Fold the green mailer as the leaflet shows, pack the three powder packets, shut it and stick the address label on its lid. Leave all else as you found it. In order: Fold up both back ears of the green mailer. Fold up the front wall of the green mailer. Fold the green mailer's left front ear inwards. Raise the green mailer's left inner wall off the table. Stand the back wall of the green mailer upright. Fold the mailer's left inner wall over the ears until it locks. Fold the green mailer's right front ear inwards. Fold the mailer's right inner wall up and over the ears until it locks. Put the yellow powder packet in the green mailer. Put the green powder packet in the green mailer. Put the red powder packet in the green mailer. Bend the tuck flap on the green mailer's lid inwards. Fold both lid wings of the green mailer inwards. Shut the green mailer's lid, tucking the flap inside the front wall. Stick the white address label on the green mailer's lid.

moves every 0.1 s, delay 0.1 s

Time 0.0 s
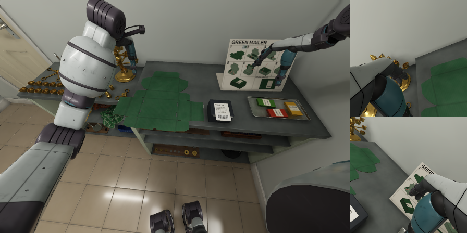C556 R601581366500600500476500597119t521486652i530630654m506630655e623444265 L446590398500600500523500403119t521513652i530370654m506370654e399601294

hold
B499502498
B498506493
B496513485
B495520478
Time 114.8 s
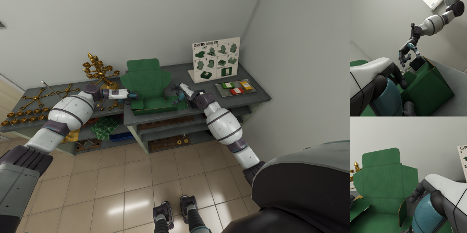C556 R496649396428568514492471595053t522508653i521608655m508555593e594648268 L429659394549583528415552496019t524469633i525415635m508446592e371606274

R501503499489506508500
R501504499489506508500 Lm500500501
R501504499489507508500
R500503499490506507500 Li500501500
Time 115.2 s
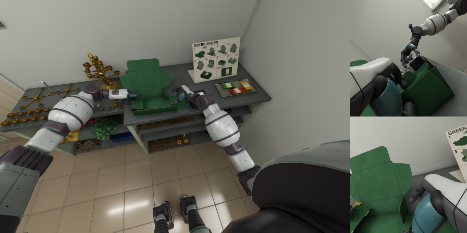C556 R496650396421560510503488599053t522508653i521608655m508555593e588651265 L429659394549583528415552496019t524470634i525415635m508446592e371606274

R500503499492505506500 Lt500499500
R500502499495503504500
hold
Lt500499499
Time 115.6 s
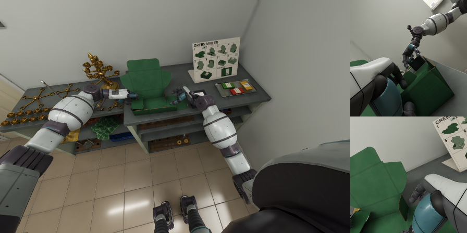C556 R496650395416553509511501599053t522508653i521608655m508555593e583654262 L429659394549583528415552496019t524470634i525414635m508446592e371606274

hold
Lm501500502
Rt500497500i500504499m500500501
Rt500484499i502519495m499507517
Rt500466492i505535487m498537542
Rt501456481i507542480m498578542
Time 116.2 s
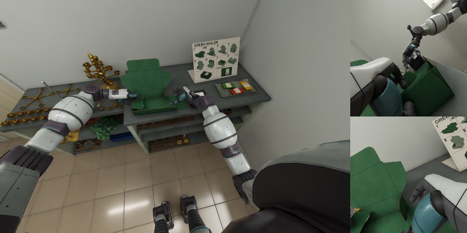C556 R496650395416553509511501599061t522503653i522614654m508556597e583654262 L429659394549583528415552496019t524469633i525414635m509446593e371606274

Rt500466481i506528485m499588520 Lm499500501
Rt497481485i504518487m500563499
Rt499491491m500528494
Rm500515495
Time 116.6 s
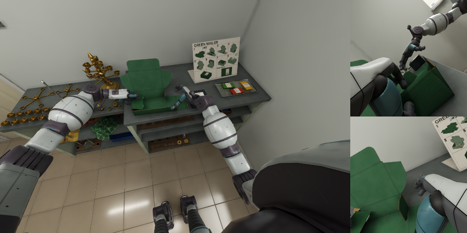C556 R496650395416553509511501599119t521459635i529655634m506645637e583654262 L429659394549583528415552496019t524469633i525414635m509446593e371606274

Rt501499498m500509496
hold
R492505501498500500500
R480512500496501499500
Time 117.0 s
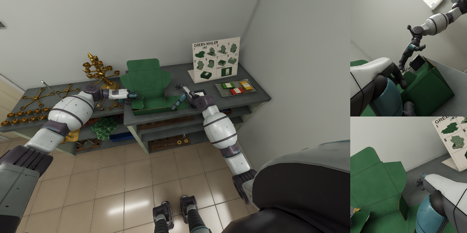C556 R496650395416553509511501599119t521456630i530659630m506660632e583654262 L429659394549583528415552496019t524469633i525414635m508446593e371606274

R472517501495501498500 Lm500499501
R471517501494500498500 Li500502500
R476514504495500498500
R483510508497499499500
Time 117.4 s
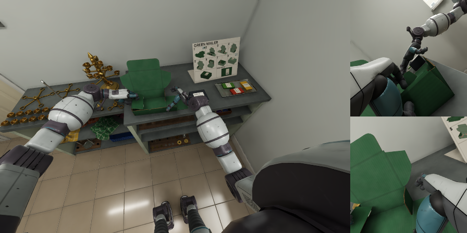C556 R486657395417555505511508599119t521456630i530659630m506660631e574655264 L429659394549583528415552496019t524469633i525414635m508445593e371606274

R488506512498498500500
R493505513498497500500 Lm500500501
R493506511499496500500 Lm500501501
R492506507499494500500
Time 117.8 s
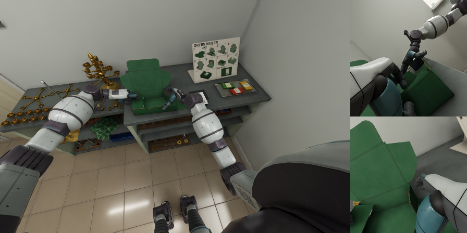C556 R480659399417556500508512599119t523455629i530659630m506660631e570654271 L429659394549583528415552496019t524469633i525414636m508445593e371606274

R492506503498493501500t497501501
R492507502497493501500 Lt500500501
R494507502498495501500t496502501
Rt495502501 Li501502499
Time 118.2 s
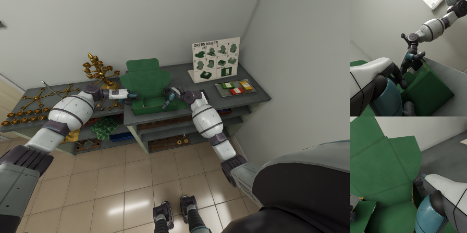C556 R477660400417555489498517598119t524454630i530659630m506660631e572651279 L429659395549583528415552496019t524469633i525414636m508446594e371606275

R498505501t494502501 Lt501500500
R498505501502500500500t493502501 Lm499500500
Rt493503501 Li500502499
R499504501t496506504i500496504m500496504 Lt500499499
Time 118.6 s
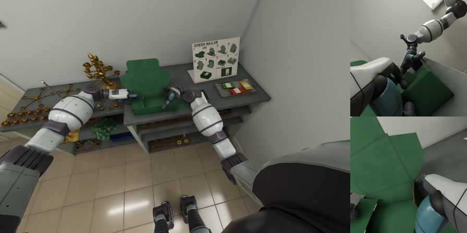C556 R477661400417554486496519598119t524454629i530659630m506660631e572651280 L429659395549583528415552496020t524470634i526414635m508446594e371606275

R499504500501500501500t498507505i500495505m500495505 Lm501500500
R499503500m500495505
R499503500501499500500i500501499m500495505
R499502499500499500500m500495505 Lm500501500
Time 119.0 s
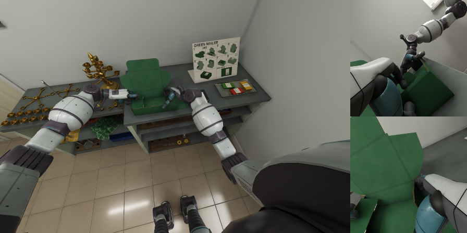C556 R477660400417554485496520598119t524455630i530657633m506656636e572651280 L429659394549583528415552496020t524470633i525415635m508445593e371606275

R499501499m500500499
R499502499500499501500t498505504
R499502499t498505505 Lt500498499
hold
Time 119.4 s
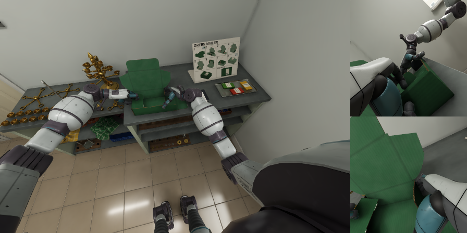C556 R477660399417554484495520598119t524458632i530659631m506657636e573650280 L429659394549583528415552496019t524470633i525415635m508446593e371606274

Rt498506506
Rt498504502i500498502
R500502499t498508503i500495503m500496501 Lt499498499
R500502498t498513506i500491505m500494502
R500502497t498517509i500488506m500493503 Li500501500
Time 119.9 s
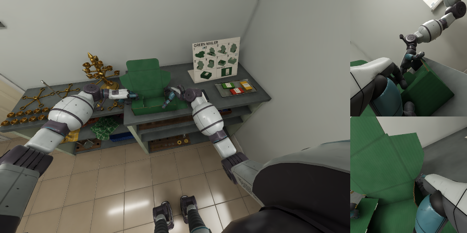C556 R477660399417554484495521598119t524462635i529658632m505656635e573650280 L429659394549583528415552496019t524470633i525415635m508446593e371606274

hold
R499503497t497512507i500492505m501494503 Lm500500499
Rt497510505
Ri500495503
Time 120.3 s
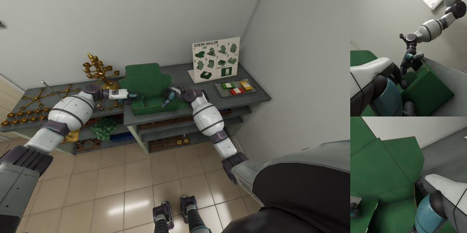C556 R477659399417554484495521598119t525472642i529650636m505653637e573650280 L429659394549583528415552496019t524469633i525414635m508445593e371606274

Rt497509505i500495503m501494503 Lm500501500
Rt497507504m500495503
L501503500500498504500t500498500
Rt496506503 L502503500500495511500
Rt496505503i500496502m501495502 L503504500500493515500
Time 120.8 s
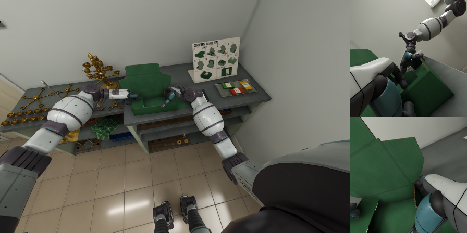C556 R478659399417554484495521598119t526474644i529650637m505653638e573650280 L429660394545585529413548494018t524469633i525415635m508446592e370606274

Rt496504502 L503504499500493516500m500500501e482483493
Rt495503501 L503504499500494516500t500499500i500501501e483480497
Rt495502501m501495503 L503504499500494516500m500500502
Ri500497503 L503505500501495516500t500501500
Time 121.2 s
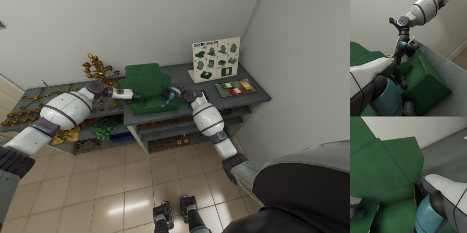C556 R478659399417554485496521598119t526475645i530650637m505652638e573650279 L429661394520593532405526485017t524468633i525415635m508446592e363599271

Rt495498499i500499502m501496503 L502506500501497517500
Rt495497498i500501500m501497502 L502508500500499518500m500500502
Rt495496498 L501508500500500518500
Rt497496498i500502499m500498501 L501508500500501517500t501500500
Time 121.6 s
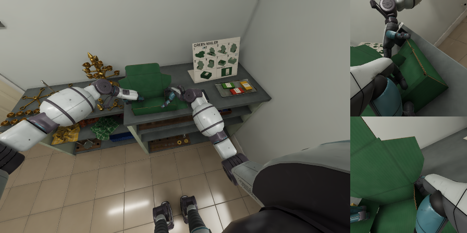C556 R477659398417554485496520598119t525471643i530651637m506653639e573651279 L429663393495594533402501481018t524469633i525415636m508446593e360591274

L501508500500501517500e504486516
Rt498499499m500498501 L501507501501501513500t501493498i501507497m500500498
Rt498499499i499500500 L499505500501500507500t501486495i502514494m500501496
Rt497499499 L498506499501500503500t501481493i503517492
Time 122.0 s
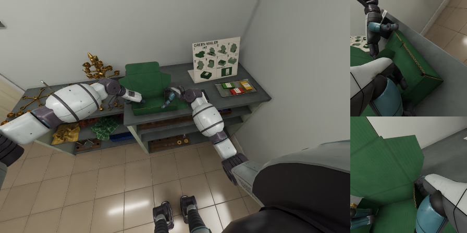C556 R477660398417554485495520598119t524466640i530654636m505654638e573651279 L428666393475591535404481482016t524468633i526418634m508446593e361586279

Rt498503502i500498501m501496502 L499505499i502512495m500500496
Rt498505504i500497502m501495503 L501506498500501501500t502483495i501507499m500500496
L501507498t502484496i500504501
Rt498505503 L501508498501500501500t503484496m500500496
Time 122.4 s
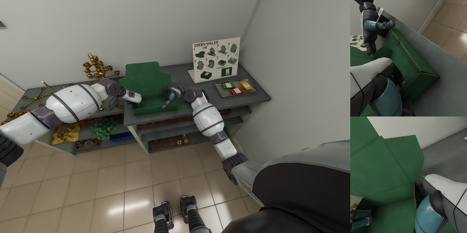C556 R478660399417554485495520598119t523465640i530654636m505654638e574651279 L427667393473590536404478483003t523461630i528431630m508445589e361586279

L501510498501500501500t503485495
L501511498501500501500t503486495i501505498m500500496
Lm500500496
L501510498
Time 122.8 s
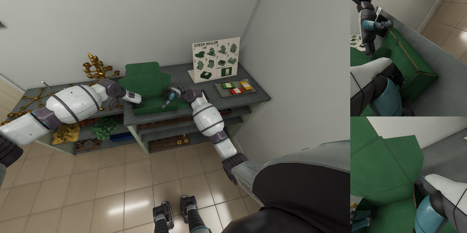C556 R478660399417554485495520598119t524466641i530654637m506654639e573651280 L426667393472589537404477482003t523460630i528431631m508443587e360586279

L500509499m501500496
hold
L500508498m500500497
L499508498m500500497
hold
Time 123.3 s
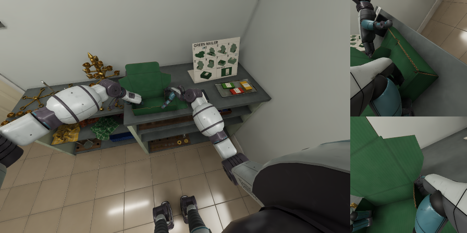C556 R478660399417554485495520598119t524466641i531654637m506654639e573651280 L426668393472589537404477482004t523460630i528431630m509441584e360586279

L499508499
hold
hold
L499506498500500498500
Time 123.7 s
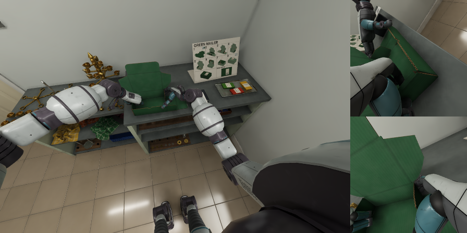C556 R477660399417554485495520598119t524466641i531654637m506654639e573651280 L426668393472589537404477482004t523460630i528431630m508440583e360586279

L499503498501500496500
L498502497501500495500
L498500498501499495500
L499498499502499494500
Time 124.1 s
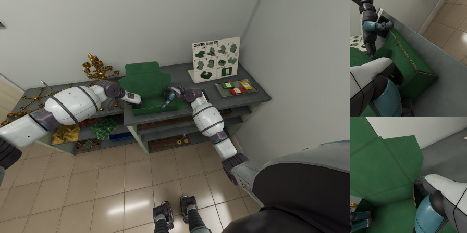C556 R477660398417554485495520598119t524466641i531653637m506654639e573651279 L426668392475590537403481482004t523460631i528431631m508440584e359587277

L499497499502500494500m500502498
Rm500497501 L499497500501500496500m500502498
Rt497503501i499499500
hold
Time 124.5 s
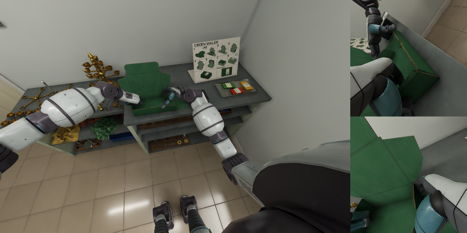C556 R477659398417554484495520598119t524466641i530653637m506653640e573651279 L426666392480590538403486482004t524460631i528432631m508439584e358587274

Rt497502501
Rt497503501 L501503499499500501500
Ri500499501 L501505499499500504500
L501506500499499505500t502481493i501510497
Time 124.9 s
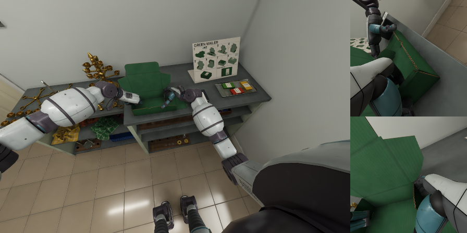C556 R477659398417554484495520598119t524466640i530652637m506653639e573651279 L426667392479590538403485482004t524460631i528432631m508439584e359587275

Rt497504502 L502506500499499505500
L502506500499500504500
Rt498503502m500497501
L501506500t503481492m500502498
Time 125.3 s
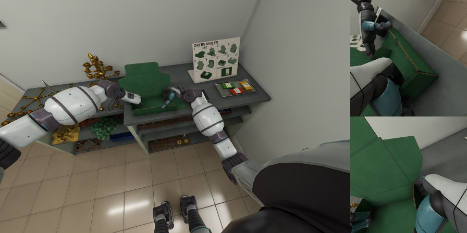C556 R477660399417554484495520598119t524467641i530653637m506653639e573651280 L425667392472588537404477482003t523460632i528433631m508441583e360586278

hold
Rt497502501 Lt502486494i501507497m500501499
L500507499499499500500t500495498i500502499
L499508498t500501500i500499500m500499500
L499509497500499500500
L498508497500499500500t502496500i499497503m500505510
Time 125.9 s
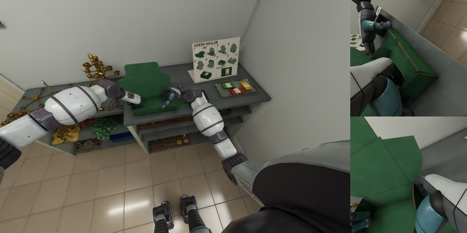C556 R477660398417554484495520598119t525467641i531653637m506653639e573651280 L425668392472589536404477481004t523461632i528433631m508441583e360586277

L498506498t502489497i500504500m500506507
L498506499t503483493i502511495m500504501
Lt503481492i503513493m500500497
Rt496502501i500499500m500498501 Lt503481491i503513493m500500496
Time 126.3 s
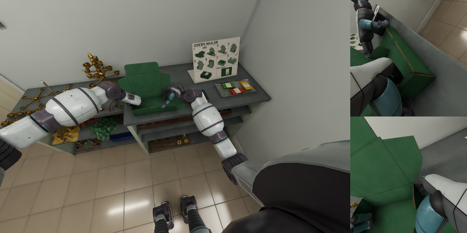C556 R477660398417554484495520598119t525467641i530653637m506652639e573651280 L425669391471589536405477480001t523459633i528432633m508444588e360587277

Lt503481492
Lm500500496
Lm500500497
R501502500t496503501
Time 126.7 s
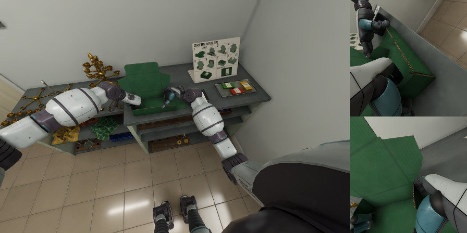C556 R477660398417554484495521598119t525467641i531653637m506652639e573651280 L425669391471589536405477481002t523459632i528432633m508442586e360587277

R504500500
R509496500
R516490501i500498501
R521485502t499501501m500499501
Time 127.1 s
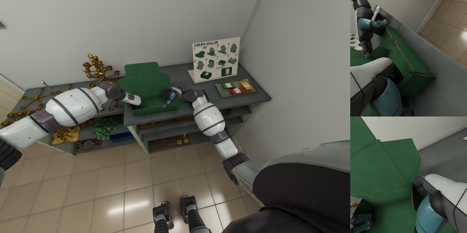C556 R480658398417554484495521598119t522469642i531653637m506651640e574650279 L425669391471589536405477481002t523459632i528432633m508441585e360587277

R524481503t500494497i499499502m500501500
R524481503
R515488502m500501499
Rm500501499
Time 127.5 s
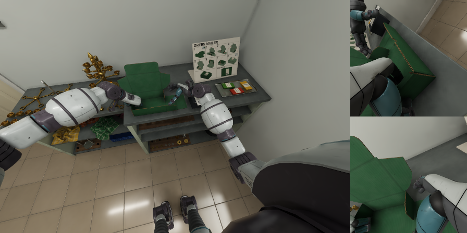C556 R489650399417554484495520598119t521465639i530651639m506651640e581648280 L425669391471589536405477481002t523459632i528432633m508441585e359587277

hold
R499501500
hold
Rt501502502i499497503m500491503
Rt504508506i496491508m500456504
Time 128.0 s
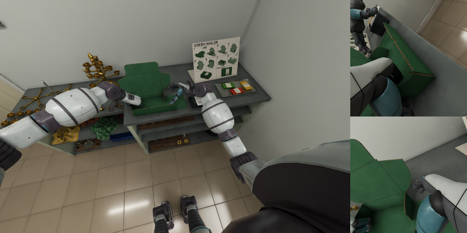C556 R490650399417554484494520598119t521464639i530651639m506652639e582648280 L425669391471589536405477481002t523459632i528432633m508441585e359587277

Rt499516510i493483511m501419482
Rt498519510i493482510m502420459
Rt501514507i496487506m503450453
Rt504508504i499493503
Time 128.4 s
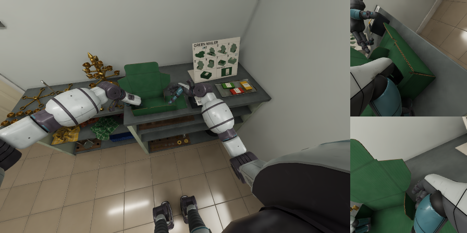C556 R490650399417554484494520598106t521478648i523636650m507573624e582648280 L425669391471589536405477481002t523459632i528432633m508441585e359587277

Rt501503501
Rm500498496
Rt498501500
hold
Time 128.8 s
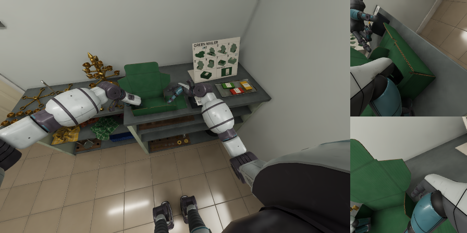C556 R490650399417554484494520598086t523485651i522629653m509555595e582648280 L425669391471589536405477481002t523459632i528432633m508441585e359587277

Rm500500499
hold
R499500501501500499500t499505502i499491502
R499499500504498498500t499509502i499487502
R498497499507496496500t500512501i500486501
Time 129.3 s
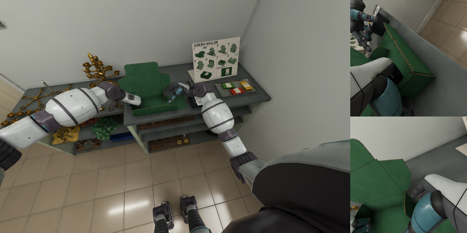C556 R490650399418555485494519598080t521489652i521624654m508554593e582648280 L425669391471589536405477481002t523459632i528432633m508441585e359587277

R498495498510494494500t500511500i500489500
R497493497512493493500i500490500
R498493497514492493500i500490498
R498494497514492493500t500502498i501489492
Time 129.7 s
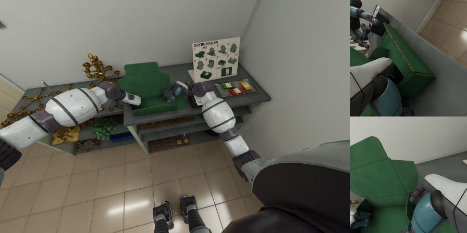C556 R489648398425564487486504599058t521502654i521608654m508554593e586647282 L425669391471589536405477481002t523459632i528432633m508441585e359587277

R497494496513493493500t500505500i502490487
R497494496513493493500t500508500i503491483
R497494497514493493500t500509498i502491488
R497494497513493493500t501510492i502491494
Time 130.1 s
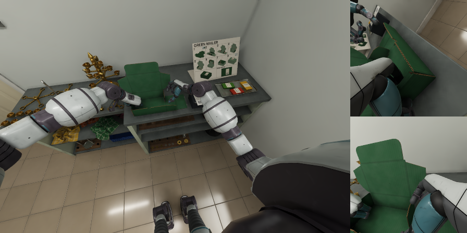C556 R488645396434575494475485596045t521508653i524593638m508554593e590645283 L425669391471589536405477481002t523459632i528432633m508441585e359587277

R496495497512493493500t502511484i500496499
R495496497512492493500t502511482i500496500
R494496498512491493500t501510487i500496500
R494495499511490493500t500509494
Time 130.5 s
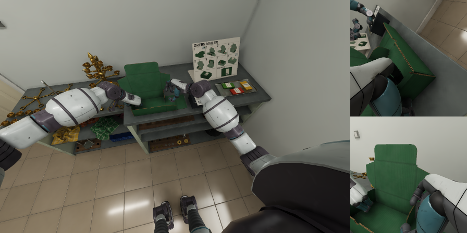C556 R487643395443582502462471588027t524523636i525587635m508554593e594642284 L425669391471589536405477481002t523459632i528432633m508441585e359587277

R494496499511490493500t500501501i500499500
R494497499511490492500t501501501i501496499m500500498
R494496498510489491500t500501500i500500501m500501500e506490515
R495495499510488490500t500505499m500500501
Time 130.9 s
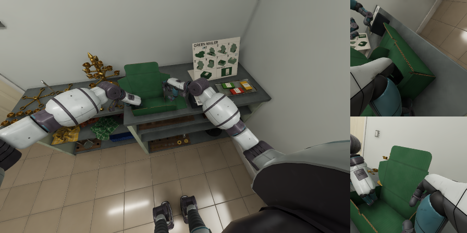C556 R485642395452587508445463575020t524527635i526582635m508554592e598638289 L425669391471589536405477481002t523459632i528432633m508441585e359587277

R495497498509487490500t500506498i500497499m501500500
R495496499509487490500t501509497i501492497m500499496
R495497499509487489500t500501500i500501500m499500500
R493497499508487489500m499500502
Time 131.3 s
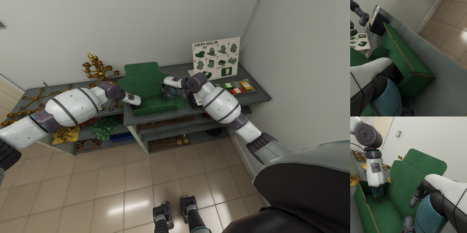C556 R483640394465592514427463557010t525535632i526578633m509554590e601632297 L425669391471589536405477481002t523459632i528432633m508441585e359587276

R491498500507486489500
R490499501507486490500
R487499501506486491500
R484500502505487491500
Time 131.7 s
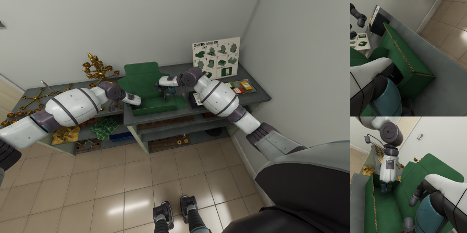C556 R480639394476595519412471537016t524533633i526584635m508554593e601626306 L425669391471589536405477481002t523459632i528432633m508441585e359587276

R480501504504487491500
R477503505502487492500 Lt505481492m500501497
R473504507501487494500
R469505509500487495500
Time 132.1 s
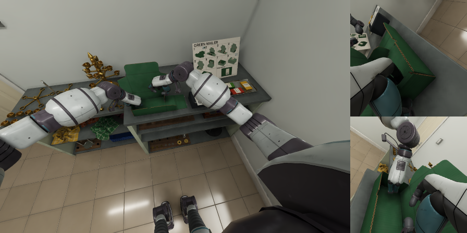C556 R472640396485597520403481517016t524533633i526584635m508554593e594621317 L425669391471589536405477481002t523459632i528432633m508441584e359587277

R464507513498488496500
R459508515496488497500
R454510516495488498500
R452511515495489499500
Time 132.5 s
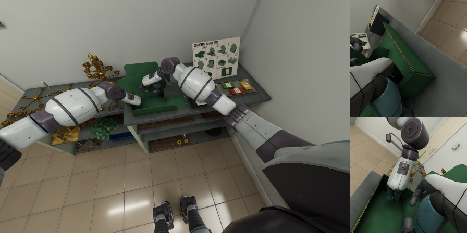C556 R456643401487598514401487499016t524533633i526584635m508554593e577616327 L425669391471589536405477481002t523459633i528432633m508441584e359587277

R452513509496492500500
R455514502498496500500
R463514497
R472510495
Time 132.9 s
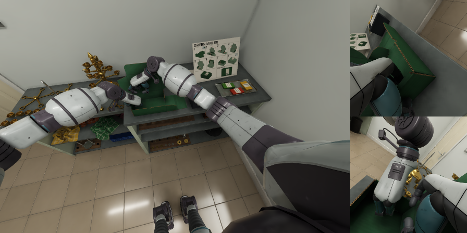C556 R436649403486599507401487489016t524533633i526584635m508554593e555612334 L425669391471589536405477481002t523459632i528432633m508441584e360587277

R486506497
R496502499
hold
R500501500
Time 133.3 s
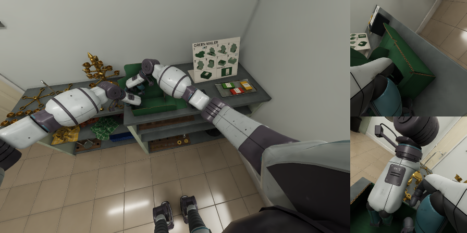C556 R430651402486599508401487490016t524533633i526584635m508554593e548612334 L425669391471589536405477481002t523459632i528432633m508441584e359587277

R499503500
R499509501 L498505500500499500500
R499515501500499500500
R499515501
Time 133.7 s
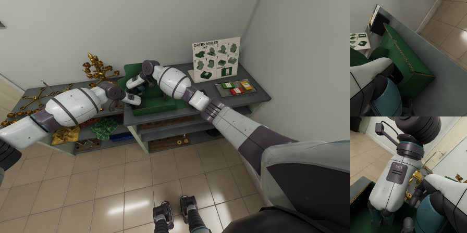C556 R430653402486599508401487490016t524533633i526584635m508554593e548613333 L425669391471589536405477480002t523459632i528432633m508441584e359587277

R499512500
R500513500 L498506499
R501517500 Lt504486495i502509495
R501519500 Lt501496499i500503499m500500499
